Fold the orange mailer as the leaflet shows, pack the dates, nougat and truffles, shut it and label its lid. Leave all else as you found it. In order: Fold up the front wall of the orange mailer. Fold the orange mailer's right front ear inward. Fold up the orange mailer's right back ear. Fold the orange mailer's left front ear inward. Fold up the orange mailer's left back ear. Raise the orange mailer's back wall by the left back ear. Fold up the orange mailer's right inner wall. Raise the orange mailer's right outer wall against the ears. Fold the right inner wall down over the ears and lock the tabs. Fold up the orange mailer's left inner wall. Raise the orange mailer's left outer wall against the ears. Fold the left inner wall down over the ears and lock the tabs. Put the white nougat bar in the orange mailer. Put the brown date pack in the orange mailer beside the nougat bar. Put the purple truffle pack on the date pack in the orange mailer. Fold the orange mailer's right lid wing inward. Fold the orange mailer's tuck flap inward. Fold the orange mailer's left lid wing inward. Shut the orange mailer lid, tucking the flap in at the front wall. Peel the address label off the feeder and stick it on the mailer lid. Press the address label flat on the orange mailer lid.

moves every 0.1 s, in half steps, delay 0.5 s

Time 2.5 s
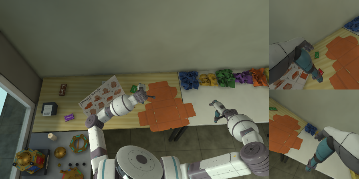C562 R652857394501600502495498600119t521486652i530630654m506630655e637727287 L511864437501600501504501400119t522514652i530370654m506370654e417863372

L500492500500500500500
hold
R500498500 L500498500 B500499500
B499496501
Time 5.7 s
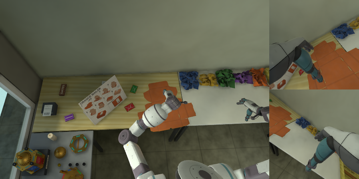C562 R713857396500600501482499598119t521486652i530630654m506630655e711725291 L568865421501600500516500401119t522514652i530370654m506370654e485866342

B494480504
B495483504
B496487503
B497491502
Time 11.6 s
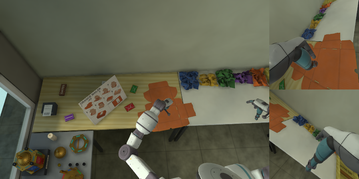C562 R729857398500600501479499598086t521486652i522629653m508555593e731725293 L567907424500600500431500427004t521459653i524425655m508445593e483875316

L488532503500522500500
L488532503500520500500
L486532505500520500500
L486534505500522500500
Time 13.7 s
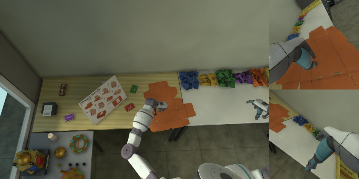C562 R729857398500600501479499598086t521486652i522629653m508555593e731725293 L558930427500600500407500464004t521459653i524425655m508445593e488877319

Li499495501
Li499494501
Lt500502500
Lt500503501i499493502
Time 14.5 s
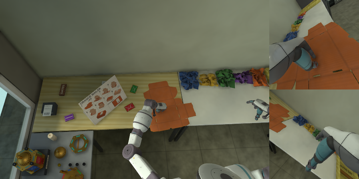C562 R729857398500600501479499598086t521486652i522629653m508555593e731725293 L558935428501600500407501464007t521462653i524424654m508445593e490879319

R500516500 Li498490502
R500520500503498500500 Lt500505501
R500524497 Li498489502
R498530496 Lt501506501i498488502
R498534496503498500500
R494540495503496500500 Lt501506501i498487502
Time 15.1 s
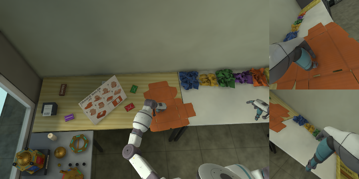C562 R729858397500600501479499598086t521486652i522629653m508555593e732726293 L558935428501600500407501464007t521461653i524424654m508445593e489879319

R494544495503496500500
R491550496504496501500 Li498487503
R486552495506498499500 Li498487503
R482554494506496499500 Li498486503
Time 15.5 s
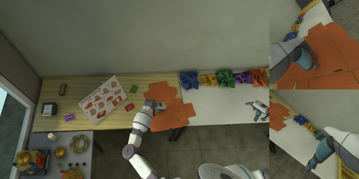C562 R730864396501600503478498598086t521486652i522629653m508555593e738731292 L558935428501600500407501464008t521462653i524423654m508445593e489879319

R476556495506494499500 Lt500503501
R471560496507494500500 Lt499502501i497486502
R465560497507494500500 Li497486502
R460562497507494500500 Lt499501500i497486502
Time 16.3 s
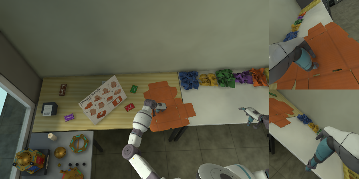C562 R723884393500599511472490595086t521486652i522629653m508555593e756754289 L557935427501600500407501464012t522466654i523421655m508445593e489879319

R429552502512494501500 Lt498499500
R424544505513494502500 Lt498498500
R418538506513492502500
R415534507513494502500 Lt498498499
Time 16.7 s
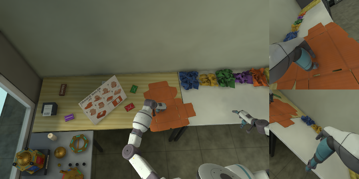C562 R713896393499599517468484593086t521486652i522629653m508555593e764771289 L557935427501600500407501464012t522466654i523421655m508445593e489879319

R410528508516494502500 Lt498498499
R407520508518494503500 Lt499498499
R407514508516496505500
R405508507515496504500 Lt501500500
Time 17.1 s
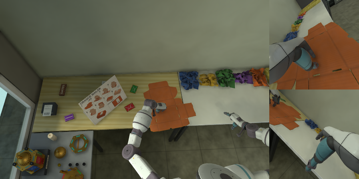C562 R697906393497597526464475590086t521486652i522629653m508555593e769792290 L557935427501600500407501464012t522465654i523421655m508445593e489879319

R405506504515496504500 Li497486501
R406504500515496506500e484594518
R406504495514496508500e479588522
R408502494514496508500e474586521 Li498488501
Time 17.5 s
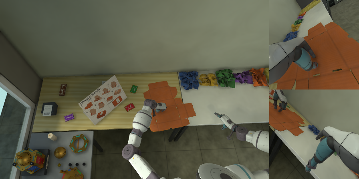C562 R679910395494593536461464585086t521486652i522629653m508555593e770813292 L557935427501600500407501464009t520463653i523421655m508445593e489879319

R410504488511496508500e472586517 Lt501497499i500500501m500501499
R411498489510496510500e470580517 Lt501493498i501506499m500501496
R415496487510498510500e468580516 Lt502487497i502512498
R420490487512498511500e468572516 Lt501488497i502512497m500500496
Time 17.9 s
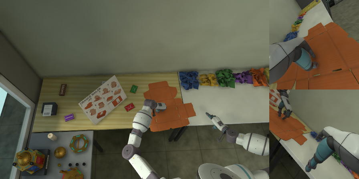C562 R659911395490588546460454579086t521486652i522629653m508555593e766833296 L557935427501600500407501464010t521463653i523420654m508445593e489879319

R423490483510498510500e466566515 Lt499507502i499496501m500500503
R426484485511498508500e466560515 Li499493502m500500503
R432482487510498507500e468556513 Li499491503
R440484487508498509500e469550512 Lt500508501i499492502m500499501
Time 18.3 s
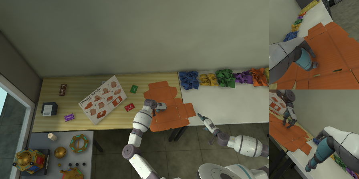C562 R640910393483583553462445574086t521486652i522629653m508555593e760851300 L558935428501600501407501464004t522458652i524423654m508446591e490879319

R447482488507498510500e470544510 Lt500506501
R453482490507500508500e473538510 Lt500505501i499493502
R459484492505500506500e476534509 Li499492502
R463486493505500506500e478528509 Lt500504501i498492502
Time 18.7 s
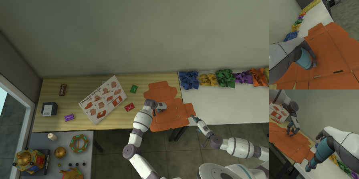C562 R624907389477578559465437569086t521486652i522629653m508555593e753864303 L558935428501600501407501464002t522458652i524424654m508446592e490879319

R470490493504500505500 Li498491502
R478490496505500504500
R484494498 Li498490502
R490498500
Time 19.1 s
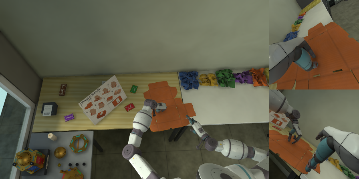C562 R613902386473573563468432566086t521486652i522629653m508555593e747872305 L558935428501600501407501464008t521463653i524423654m508445592e489879319

R494498501500498503500 Lt500503501i498489502
hold
R500502503500500500500 Li498488502
hold
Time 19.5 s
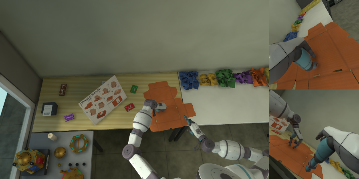C562 R607900385470570565470428563086t521486652i522629653m508555593e744876306 L558935428501600500407501464009t521464653i524423654m508445593e489879319

Li498488502
hold
Li498487502
hold
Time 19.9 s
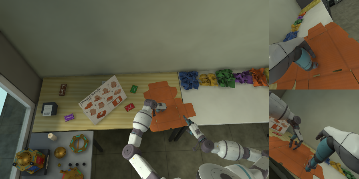C562 R606899384469569565471428563086t521486652i522629653m508555593e744877306 L557935428501600500407501464009t521463653i523423654m508445593e489879319

hold
Li497486502
hold
hold
Li497486502
Li497485502
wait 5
Lt500503500i497485502
hold
hold
L502520501
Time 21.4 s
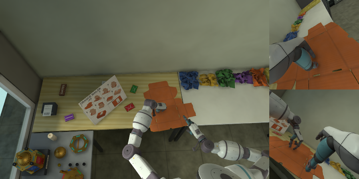C562 R606899384470569565471428563086t521486652i522629653m508555593e744877306 L557935427501600500407501464010t521463653i523421655m508445593e489879319

hold
hold
Lt501500500
hold
Lt500499500
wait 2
Lt500498500
hold
Rt500501500i499493502
R496508505t500504501i499488502 Li497486503
R492512504t500507501i500486501 Lt500498500
R489516502t500509501i500488500
R489516502t500511501i500490500
R490516503t500511500i500490500 Lt500501500i498485501
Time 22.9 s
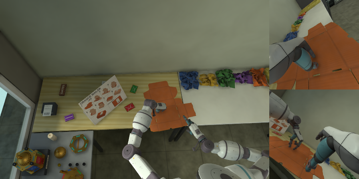C562 R606899384470569565471428563085t521486652i522629653m508555593e744877306 L557935427501600500407501464011t521464653i523420655m508445593e489879319

R490516503t500511500i500489500 Lt500501500
R492516501t500511500i500489500
R492516501t500511500i500489500
R490516503t500511500i501489500e492508504
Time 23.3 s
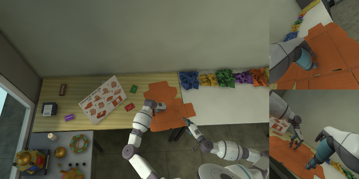C562 R604901384470569565471428563068t522495653i522612654m508555593e742880306 L557935427501600500407501465009t521463653i523421656m508445593e489879318

R489516502t500510500i501489500
R489516502t500510500i501489501
R490518500t500510500i501490501 Li497485502
R490516503t500510500i500496500
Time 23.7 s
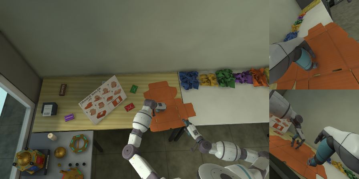C562 R603904384470569566471428563048t522509653i521599654m508555593e740882305 L557935427501600500407501464010t522463653i523421655m508445593e489879319

R490516503t500510500i500496500
R490516503t500503500i500497499
R490516500t500507498i501489497m500500498
R489516502t500501500i500499500m501500500
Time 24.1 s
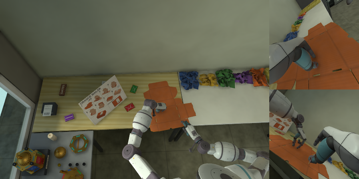C562 R600907383470569566471428563029t522521653i523586655m508555593e738885306 L557935427501600500407501464010t522463653i523421655m508445593e489879319

R490516503t500504500
R490516503m500500501
R489516502t500508498i501494498m500500499
R489516502t500502500i500501500m499500500
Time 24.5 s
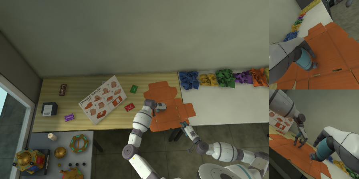C562 R598910383470569565471428563017t522530653i523580655m508555593e735887305 L557935427501600500407501464010t521463653i523421655m508445593e489879319

R492516501 Li497485501
R492516501m500500501e492506504
R489516502
R489516502
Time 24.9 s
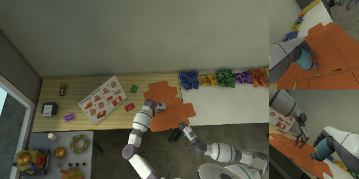C562 R596913383470569565471428563012t522535653i523579655m509555593e733890305 L557935427501600500407501465010t521463653i523421655m508445593e489879319

R489516502 Lt499500500
R492516501 Li498488502
R490514503
R490514503 Li498489502
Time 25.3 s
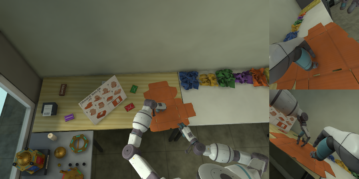C562 R594915382470569566471428563011t522536653i523580655m508555593e731892305 L557935427501600500407501464011t522463653i523419655m508445593e489879319

R489516502
R490518500 Li498490502
R490516500
R493512502
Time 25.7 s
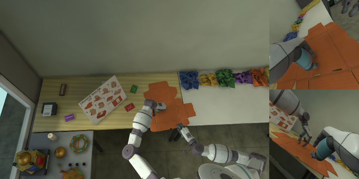C562 R592918382470569566471428563011t522536653i523580655m509555593e729894304 L557935427501600500407501464011t522463653i523418655m508445593e489879319

Lt499500499i498490502
hold
Li498491502
Lt500500501
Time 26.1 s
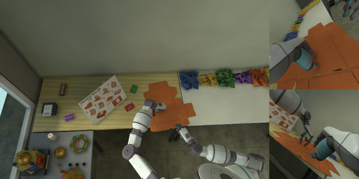C562 R590921382470569565471428563011t522536653i523580655m509555593e727897304 L557935427501600500407501464011t521463653i523419655m508445593e489879319

Lt501500501
hold
R501504506
hold
Li498491502
hold
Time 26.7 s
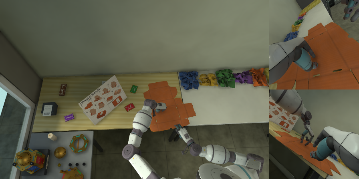C562 R589922382470569565471428563011t522536653i523580655m509555593e726897303 L557935428501600501407502464010t521463653i523420655m508445593e489879319

hold
R502524504 L500524500
R502544507502500501500e494508491 L500528500i498490501
R502554507e494512488
R501550508503500502500e491512488
R500550513e488514489 Li498490501
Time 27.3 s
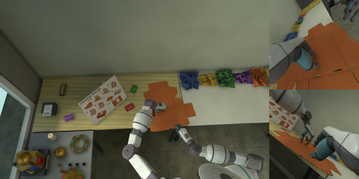C562 R589922382470569565471428563011t522536653i523580655m509555593e726897304 L557935428502600501407502464010t521463653i523421656m508445593e489879319

R500546523502500501500e486512495
R497534535e485510506
R493516542e484506518
R494492535e492498521
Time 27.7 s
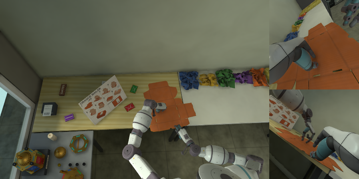C562 R590931383469568566471427562011t522536653i523580655m509555593e725899301 L557935428502600501407502464010t521463653i523421655m508445593e489879318

R496470522496500499500e500488523 L500526500
R497458518489500494500e505480531
R494458521483500492500t499502500e503474542
R492460527480500490500t499504499 Lt500501500
